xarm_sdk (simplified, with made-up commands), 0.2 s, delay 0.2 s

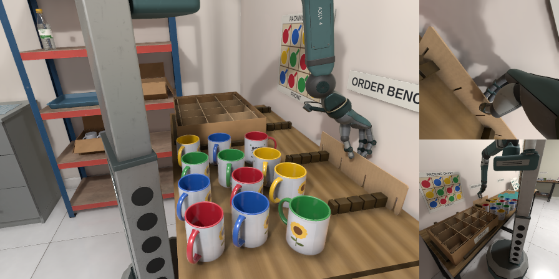R 484 -359 86, -9 -27 -96, 94 -33 0, 14, tips 15 32 125, 21 61 126, 4 62 126. Base. Camera -190 -738 442, 42 81 -41, 88 -47 -5
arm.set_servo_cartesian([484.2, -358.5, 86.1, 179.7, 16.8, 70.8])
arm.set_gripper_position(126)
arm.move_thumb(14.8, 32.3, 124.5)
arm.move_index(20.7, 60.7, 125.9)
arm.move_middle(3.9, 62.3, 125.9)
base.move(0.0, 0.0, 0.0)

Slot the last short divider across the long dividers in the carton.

arm.set_servo_cartesian([484.4, -358.8, 85.8, 180.1, 16.7, 71.0])
arm.set_gripper_position(3)
arm.move_thumb(14.8, 40.3, 124.5)
arm.move_index(20.7, 51.1, 125.9)
arm.move_middle(3.9, 52.3, 125.7)
base.move(0.1, 0.0, 0.0)
